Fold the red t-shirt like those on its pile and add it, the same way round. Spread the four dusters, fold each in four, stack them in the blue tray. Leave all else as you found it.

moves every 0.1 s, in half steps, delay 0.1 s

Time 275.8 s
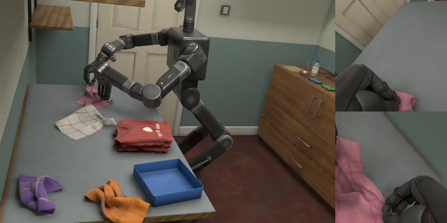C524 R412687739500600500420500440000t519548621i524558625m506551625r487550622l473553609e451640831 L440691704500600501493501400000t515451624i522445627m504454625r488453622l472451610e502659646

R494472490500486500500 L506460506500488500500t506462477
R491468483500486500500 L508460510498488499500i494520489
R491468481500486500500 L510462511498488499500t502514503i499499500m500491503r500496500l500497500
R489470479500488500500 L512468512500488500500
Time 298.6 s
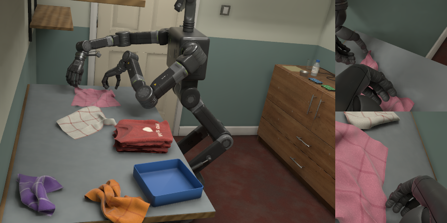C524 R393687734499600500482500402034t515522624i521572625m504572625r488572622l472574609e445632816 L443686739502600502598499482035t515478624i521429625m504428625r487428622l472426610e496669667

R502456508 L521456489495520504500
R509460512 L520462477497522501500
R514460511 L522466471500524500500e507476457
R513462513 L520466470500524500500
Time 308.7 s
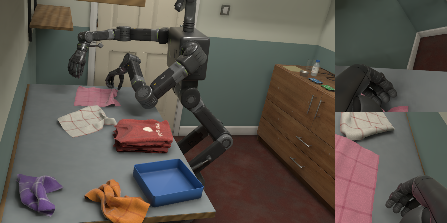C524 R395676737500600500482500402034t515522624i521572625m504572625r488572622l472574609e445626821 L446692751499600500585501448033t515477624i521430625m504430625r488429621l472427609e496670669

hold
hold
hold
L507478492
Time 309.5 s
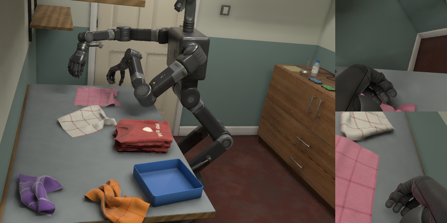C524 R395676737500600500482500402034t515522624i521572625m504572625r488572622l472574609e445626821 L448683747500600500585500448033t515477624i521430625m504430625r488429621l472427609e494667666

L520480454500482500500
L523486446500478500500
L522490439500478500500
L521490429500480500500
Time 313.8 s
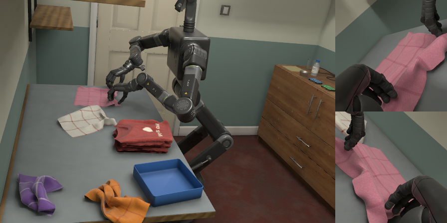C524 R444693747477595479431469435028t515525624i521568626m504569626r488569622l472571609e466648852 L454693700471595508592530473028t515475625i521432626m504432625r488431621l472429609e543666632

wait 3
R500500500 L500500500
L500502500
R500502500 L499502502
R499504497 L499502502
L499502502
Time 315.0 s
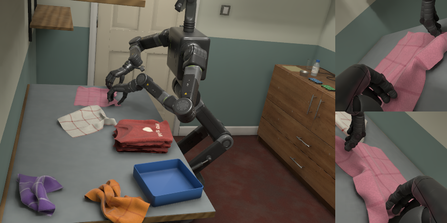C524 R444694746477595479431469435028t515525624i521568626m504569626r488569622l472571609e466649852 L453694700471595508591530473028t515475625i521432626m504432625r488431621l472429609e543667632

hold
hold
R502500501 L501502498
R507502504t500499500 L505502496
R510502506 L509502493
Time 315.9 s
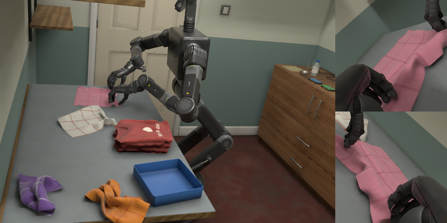C524 R447695748477595479431469435024t515530623i521568626m504569626r488569622l472571609e468650853 L456695698471595509591530473024t516470624i521432626m504432625r488431621l472429609e546665630

R514504508t500493502 L511504490t498507501
R514506508t500491502 L511504490t498508501
R515506509t501489502 L511504490t497510502
R517506507t501488502m500499499 L512504491t497511502
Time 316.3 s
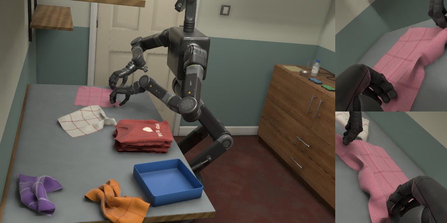C524 R449695749477595479431468435022t514532623i521569626m504569626r488569622l472571609e469650854 L457695697471595509591530473023t516469623i521432626m504432625r488431621l472429609e548664629

R517508507t501486502 L513506489500500500500t497512502
R514508508t501485503 L511506490t497513502
Rt501483502 Lt497514502
Rt501481503 Lt497516502
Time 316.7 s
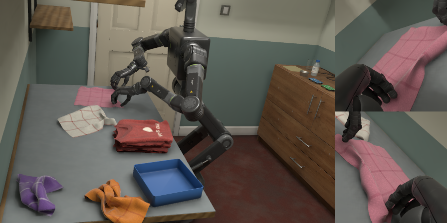C524 R451695751476595478431468435021t515532623i521569626m504568625r488569622l472571609e471651856 L459695695470595509591531473023t516469623i521432626m504432625r488431621l472429609e551662628

Rt501480503 Lt497517502
Rt502479503 Lt497518503
Rt502478502 Lt497518503
R508506502t502477502 L506506494t497519502
Rt502476502 L509508489t496519502
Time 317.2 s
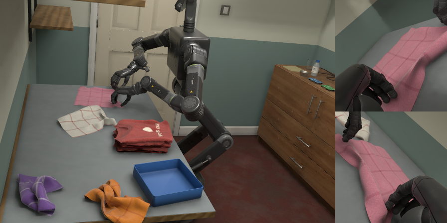C524 R451695751476595478431468435023t515530623i521569626m504568625r488569622l472571609e471650856 L459694695470595509591531473024t516471624i521432626m504432625r488431621l472429609e551661628

R509508505t501476502 L510508487t496520502
R509508505 L510508487t496520502
R509508505t501477502 L508508486t495521501
R509508505t501477502 L508510486
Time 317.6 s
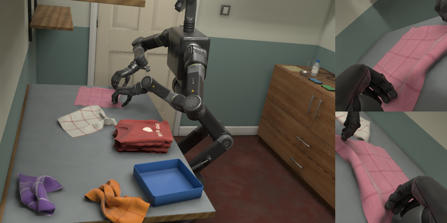C524 R452694751476595478431468435027t515527624i521569626m504568625r488569622l472571609e471650856 L460694694470595509591531473026t516473625i521432626m504432625r488431621l472429609e553659626

R509508505 L509510485
R509510505 L509508485t494520501
Rt501478501 Lt494521501
R507510504 Lt493521501
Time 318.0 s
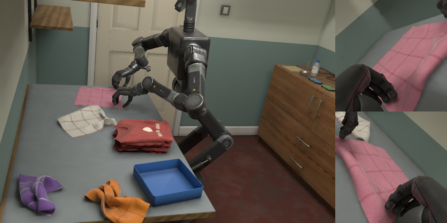C524 R452694751476595478431468435028t515525625i521569626m504568625r488569622l472571609e471650857 L462694692470595509591531473028t517474625i521432626m504432625r488431621l472429609e554657625

Lt493520500
hold
Lt492520500
Lt492519500
Rt501479500
Lt492518500
hold
Rt500481501 Lt492517501
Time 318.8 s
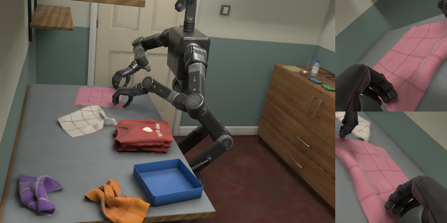C524 R453694752476595478431468435029t516524624i521569626m504568625r488569622l472571609e471650857 L462694692470595509591531474030t515476624i521432626m504432625r488431621l472429609e554657625

Lt492516501
Rt500482501
Rt500483501 Lt493515500
R503510502502500497500
R500510500508502491500t500484501 L498512496496502491500
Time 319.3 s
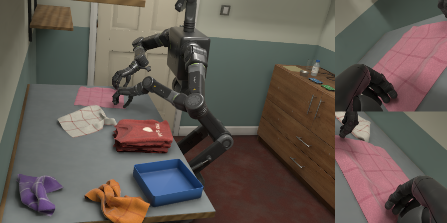C524 R453694752477595478431468435029t515524624i521569626m504568625r488569622l472571609e471650857 L462694692470595509591531474029t515476624i521432626m504432625r488431621l472429609e554657625

R499510497514504485500 L497512498492504482500t493515501
R498510496516504481500t500484502 L494512499490506478500t493514501
R495510497516504481500t500485502 L496512500490506478500
R497510498516506481500 L496512500492506479500
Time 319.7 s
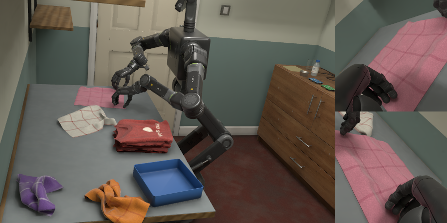C524 R452695751485598486427480434030t515523624i521569626m504568625r488569622l472571609e466649852 L461695692481598506593520470030t514476625i521432626m504432625r488431621l472429609e547657625

R497510498516506481500t500487501 L497512498493506477500t494512500
R497510498516504481500 L497510498493506477500
R498510499515504483500t500488501 L497510498492506479500t495511500
R500508500511502490500t500489501
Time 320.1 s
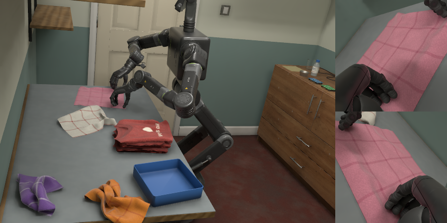C524 R451695751498600497424496436032t516522625i521569626m504568625r488569622l472571609e462647847 L461695693496600502594504466032t513478624i521432626m504432625r488431621l472429609e538658627

Rt499496500i500497499r500498500l500497500 L501506498t496508501
Rt500506499i500495499m500499500r500493500l500493500 L504506498498500499500t501501500i500503499r500502500l500502500
Rt500511498i500494499m500498500r500494500 Lt504489499i500506499m500502500r500507500l500507500
Rt500510498 Lt505483497i500509498m500504499r500507500
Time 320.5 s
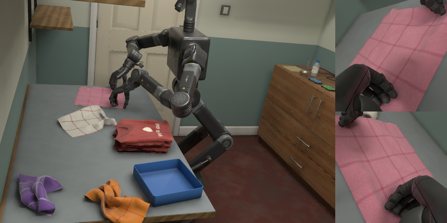C524 R452696751501600500423500436029t515523624i521566625m504568625r488565622l472567609e461647846 L460696693500600500594500465036t511483625i521432626m504432625r488432621l472430609e537658627

Rr500498500l501498500 Lt504482497i500509498
Rt500503500r500498500l501498500 Lt502490498r500503500l500503500
R502504501501502498500t500499500m500498500 Lt501499500i500502500m500504500r500503500l500503500
Rt500497501r500498500l500498500 Lt500509502i500491501m500499500r500493500l500493500
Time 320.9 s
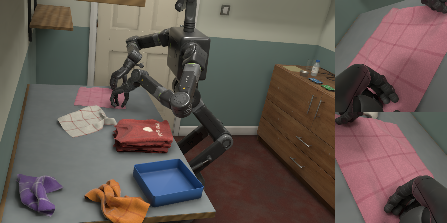C524 R451696751500600500423500436018t515531623i521563625m504567625r488561622l473563609e461647846 L460696693499600500594500465014t515465622i521441624m504433625r488439621l472437609e537658627

R502506501 L503506499
R500498500500500500500 L500498500500500500500i500493501m500498501
Lt499505501i500495501
Rm500498500
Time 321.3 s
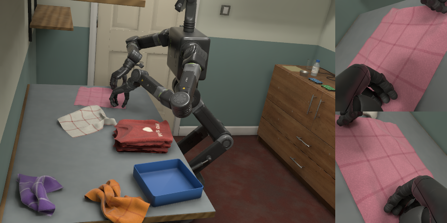C524 R451696751500600500423500436020t515529624i521562625m504566625r488560622l472562609e461647845 L460696693499600500594501465026t515473624i521433625m504432625r488432621l472430609e537658627

Rr500499500l500499500
Li501500500
Li500501500
R502502501 L500502500
R502504501 L500504500
R502506501
R500508500t500499500 L500506500
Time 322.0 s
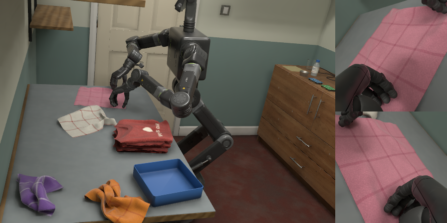C524 R451696751500600500423500436020t515529624i521562625m504566625r488559622l472561609e461647845 L460696693499600500594501465028t515475624i521432625m504432625r488431621l472429609e537658627

hold
R502506501 Lt501500500m500498500
Ri500500501
Lt501499501
Lm500498501
hold
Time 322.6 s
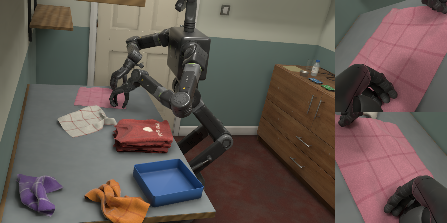C524 R451696751500600500423500436020t515529624i521562625m504565625r488559622l472561609e461647845 L460696693499600500594501465029t515475625i521432625m504431625r488431621l472429609e537658627

Lt501498500m500499500l500501500
R500506500t500504500i500498499m500498500 Lt500493500i500505500m500505500r500505500l500505500
R498506499t501510498i500495498m500496499 L497506501
Rt501516496i500492498m500495499r500499500l500499500 L496506502t500493499i500505500m500505500r500505500l501505500
R497506498t502516495m500495499 L495506501t500498499i500505500m500506500r500505500l501505500
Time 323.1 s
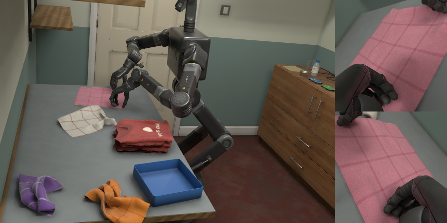C524 R452696751500600500423500436016t515530624i521559624m504564625r488559622l472561609e461647845 L460696693500600500594500465024t514474626i521436625m504435626r488436621l472434609e537658627

R495504497i499495498m500496499r500498500l500498500 L493504500i500505500m500506500r500505500l500505500
R497504498t500506498i499495498m500496499r500498500l500498500 L492504502t501497499i500505500m500506500r500505500l500504500
R496504500m500497500 Li500505500m500506499r500505500l500504500
R497504501 L497506501i500505500m500506500r500505500l500504500
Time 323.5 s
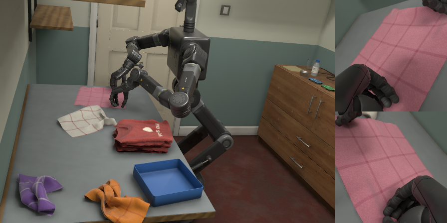C524 R451696750500600500423500436001t516541621i520555623m504559624r488556622l472558609e461647845 L459696693499600500594501465017t514474625i521443625m504441626r487442622l472440609e536659628

Rr500499500l500499500 L497506501i500505500m500506500r500505500l500504500
Rt500506499i500495499m500498500 L497506501i500506500m500506500r500505500l500505500
R497506501r500498500l500499500 Li500506499m500500499r500505500l500505500
Rt500507498i500494499m500497500l500498500 Li500506499r500505500l500505500
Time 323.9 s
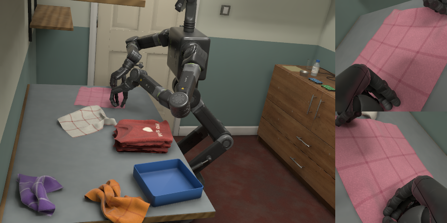C524 R451696750500600500423500436000t516542621i521555624m504558624r488555622l472557609e461647845 L458696693499600500593501464011t515473625i521449626m504445626r487448622l472446609e535659628

R499506502i500494498r500498500 Lt501492499i500503499m500503499r500505500l500505500
Rt501508497i500493498m501497499r500498500l500498500 L501506498t501486497i500504498m500506499
R499506502m501497499 Lt502481495i499506497m500508498
Rt500509497 Lt501484495i499507498m500508498
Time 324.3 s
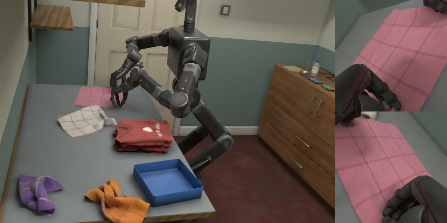C524 R451696750500600500423500436000t517541622i521554624m504557624r488553622l472555609e461647845 L458696693499600500593501464000t515463623i521453624m504447625r487453622l472450609e535659628

Rt500509497m500497499l500499500 L503506499
Rr500499500 Lt502490496i499508497
Ri499493497m500497499 Lt502489496i499509496m501505498
R500498500500500500500t500510496 L500500500500500500500
hold
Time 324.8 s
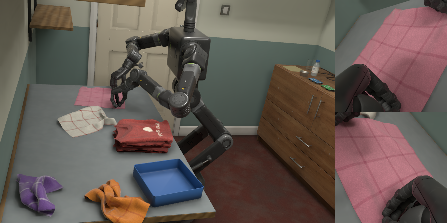C524 R451696750500600500423500436000t516541622i521554624m504557624r488552622l472554609e460647845 L458696693499600500593501464000t514460622i520452625m504450624r487453622l472451609e535659628

Rl500499500 Lm500503499
hold
hold
R500498500 L500492500i500509496
R500494500 L500484500501498498500
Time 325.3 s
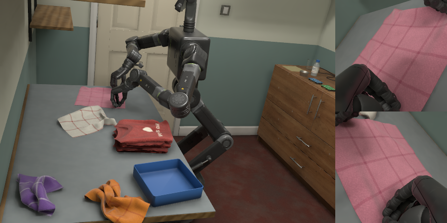C524 R451696750500600500423500436000t516542622i521554624m504556624r488552622l472553609e460647845 L458696693499600500593501464000t514461622i520452625m504453624r487453622l472451609e535659628

R500492500 L502484501t502496498i500501499m500496500r499494501l499495501
R500490500t501509497m500498500 Lt501508501i501487502m500485502r500486501l499486501
R500490500 L503498502t501516502i501478501m499479503r500478500l500479501
R500490500i500494498r500499500 L504498505t500516502i501482501m500486500r500483500l501484500
